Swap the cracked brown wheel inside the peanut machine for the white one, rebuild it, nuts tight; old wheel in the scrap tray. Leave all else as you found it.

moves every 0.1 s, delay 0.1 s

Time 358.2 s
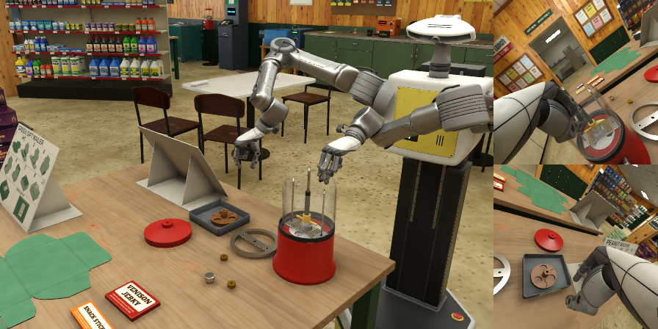C522 R495644613500600500400500500017t515527634i516574635m507547580r489543571e533551689 L556626541473593475568537564000t517457633i526443635m507443635r489453560e627560496

Lt497462479
Lt497462479
L501499500499500501500t497462479
L501501500498500502500t497462479
L500502500497500503500t497462479
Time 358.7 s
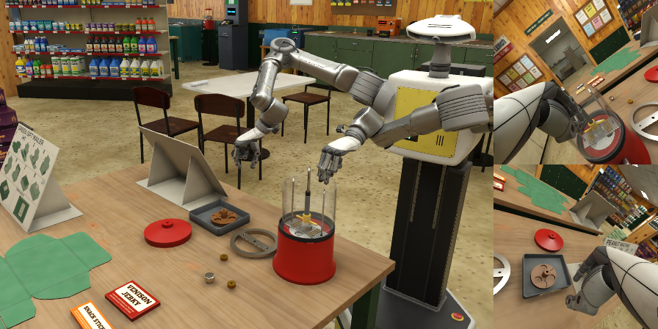C522 R495644613500600500400500500017t515527634i516574635m507547580r489543571e533551689 L555626541472593475568538563000t517457633i526443635m507443635r489453560e627560496

L500503499497500503500t497462479
L500503499t497462479
L501504500t497462479
L501504501499500501500t497462479
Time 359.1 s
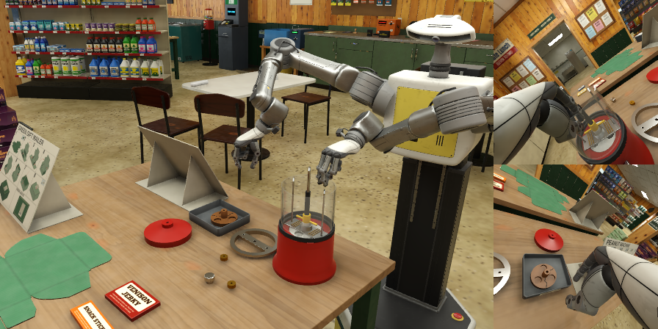C522 R495644613500600500400500500017t515527634i516574635m507547580r489543571e533551689 L555628541470591472567541562000t517457633i526443635m507443635r489453560e626562497

L502504501t497462479
L502503500t497462479
L502503500t497462479
L501504500t497462479
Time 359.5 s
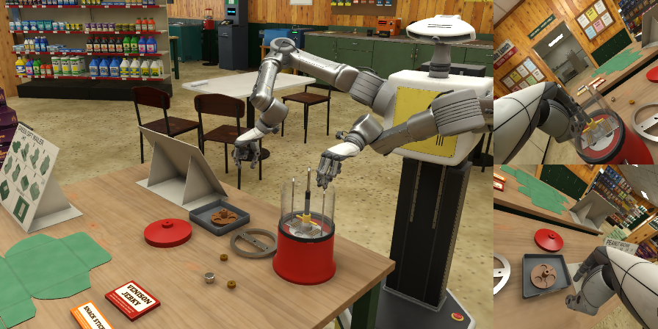C522 R495644613500600500400500500017t515527634i516574635m507547580r489543571e533551689 L555630541470591472567541562000t517457633i526443635m507443635r489453560e625563497

L501504500t497462479
L502502500t497462479
L502500501t497462479
Lt497462479m498523484
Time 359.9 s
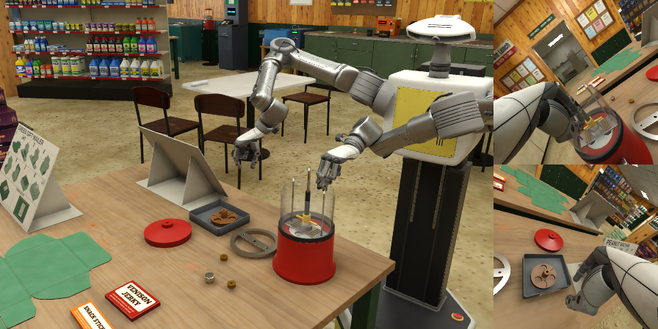C522 R495644613500600500400500500017t515527634i516574635m507547580r489543571e533551689 L555632541470591472567541562000t517457633i526443635m507443635r489453560e625565497

Lt497462479
Lt497462479
Lt497462479
Lt497462479
Rt500499501i500502501 Lt497462479
Rt499492502i501510502m499501510 Lt497462479
Rt496480502i501522502m498510532 Lt497462479
Rt495470500i504530500m497539550 Lt497462479
Rt496471498i508527498m499560543 Lt497462479
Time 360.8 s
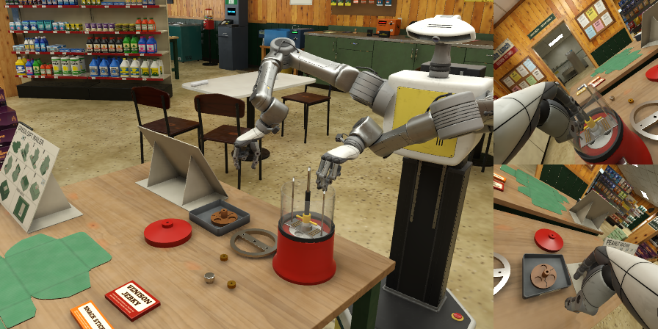C522 R495644613500600500400500500040t512514636i517590638m506550602r489543571e533551689 L555632541470591472567541562000t517457633i526443635m507444635r489453560e625565497

Ri507516497m501547523 Lt497462479
Rt499492498i505506499m503529504 Lt497462479
Ri502503499m502513500 Lt497462479
Lt497462479
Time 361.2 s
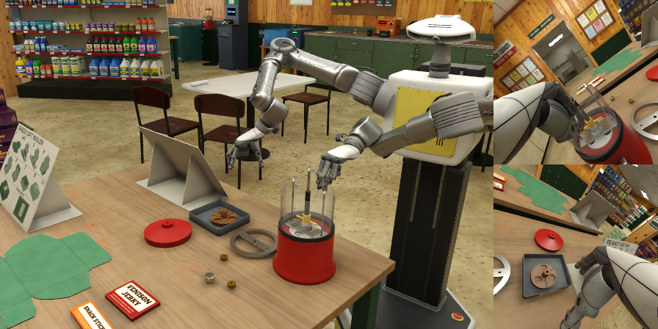C522 R495644613500600500400500500102t509490633i525611635m506607636r489543571e533551689 L555632541470591472567541562000t517457633i526443635m507444635r489453560e625565497

R502500496500498500500t501505501i500498501m500494500 L501499500t497478491i497512495m499514492
R503504488500495500500t501508501i500494501m500489500 Lt500498499i500501499m500501499
R505510477500491500500t502511500i500491500m500489499e485497477 Lt500501500i500499500m500499500
R507515466500487500500t502510500i500490500m500492500
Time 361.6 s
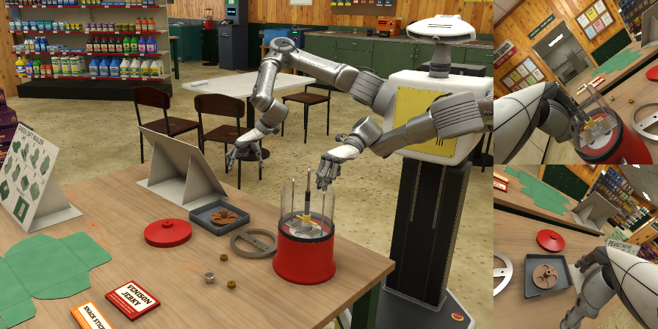C522 R495645611500600500400500496096t509495634i525609636m507605636r489543571e532550687 L555632541470591472567541562000t517458633i527442635m507443636r489453560e625565497

R509519460500484500500t502509500i500491500m500491500 Lt500500499i499500500m500500499
R509519456499483500500t502509500i500490500m500490500 Lt500500499i500499500
R509519455499483500500t502510500i500490500m500489500 L502496500t499504500i500496500m500496500
R509519454499482500500t502510500i500490500m500489500 L502487500t498509501i500491500m500489500r500502505e502489500
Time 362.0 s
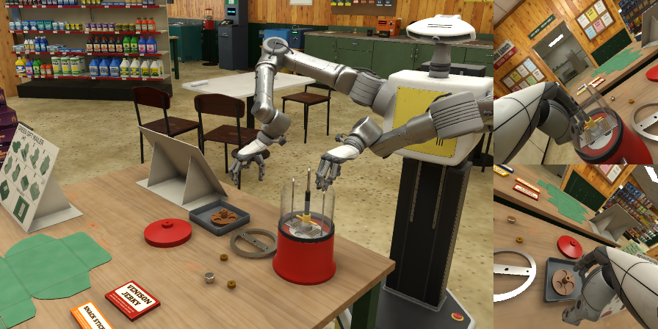C522 R498654594501600501404501473068t512508634i525594636m507592635r489543571e521550667 L555632541470591472567541562003t517460633i526440635m507441635r489453560e625564497

R509520454499482501500t502510500i500491500m500495500 L502476500t498513501i500489500m500486500e504483499
R510520455499482500500t500503500i500495500m500495500 L502466501t498510501i499490500m500489500r500501506e507477497
R509519455499483500500t500502500i500495500m500497500 L502459500t499505501r500501506e509473498
R508520456499483500500t500503500i500496500 L501454500r500501505e510471499
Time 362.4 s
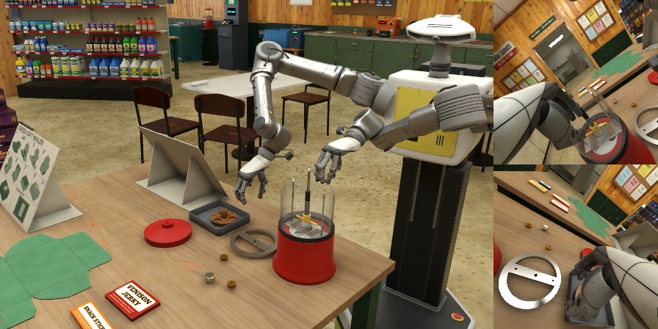C522 R501663575501600501414501450050t513518634i525585636m507583635r489543571e515553648 L555622541469591472567542562029t515472634i526428635m507427635r489455566e627555497

R508523460499484501500t500502500i500498500 L501455501r500501504e510473499
R506527469499488501500t500509499i500495499m500496499r500500498 L501463501e509477499
R504528479499492501500t500501500i500499500m500499500r499500500 L505475496500500499500
R502523490499496500500r500500501 L512487487501499499500
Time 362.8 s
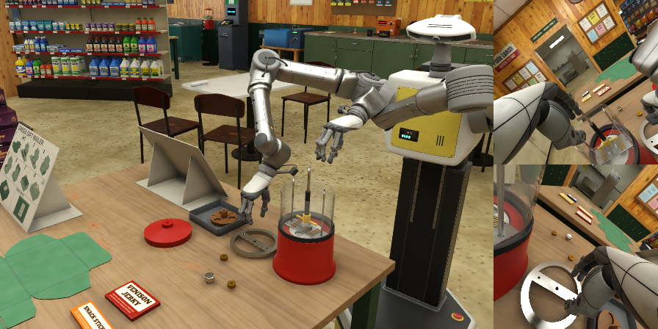C522 R504673560501600501425501434041t514523634i525580635m507579635r489543570e512560634 L555605541470591472567541562030t515473634i525427635m507426635r489456571e631546496

R501514497m500502500r500500501 L520495477502498498500
R501505500t500499500m500501500 L528498467503497497500
R501500500499500501500 L533499461504496496500e540499470
L535500459504496496500e544498471
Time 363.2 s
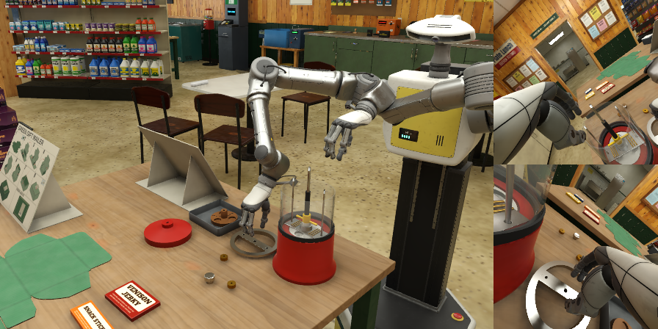C522 R504679558501600500427501432044t514521634i525581636m507580635r489543571e512563632 L563603530474593474566537565030t515473634i525427635m507426635r489456571e644545486

L535502458504496496500e546501473
L534507458504496496500e547506474
L533512459504495496500e546510476
L532518460504495496500e545513478
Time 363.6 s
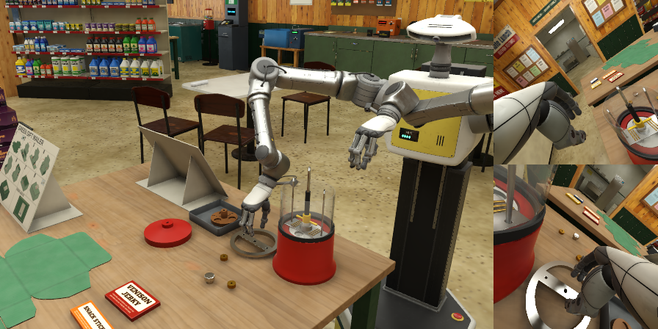C522 R504679558500600500427500432043t514521634i525581636m507581635r489543571e512563632 L577606513480596478564529571030t515473634i525427635m507426635r489456571e663547475

L532521462504496496500e544516481
L532523463504496497500e544517484
L531524463505496497500e544517487
L531524463505496497500e544516490
